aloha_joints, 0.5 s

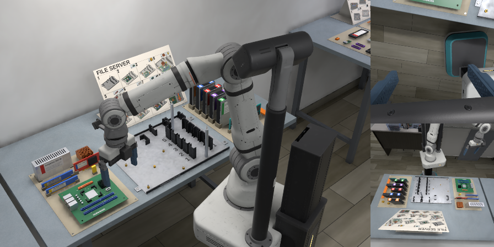R joints -53 6 105 0 68 53, 323 351 294, 0 0 -100, 0 -100 0, 110. Torso joints 508. Base. Camera -444 1011 1208, 49 -64 -59, -80 -60 -1
[-0.929, 0.108, 1.840, 0.000, 1.193, 0.929, 1.00, 0.508, 0.000, 0.000, 0.000]

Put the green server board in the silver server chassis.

[-0.928, 0.110, 1.839, 0.000, 1.193, 0.928, 1.00, 0.508, -0.011, -0.001, -0.125]
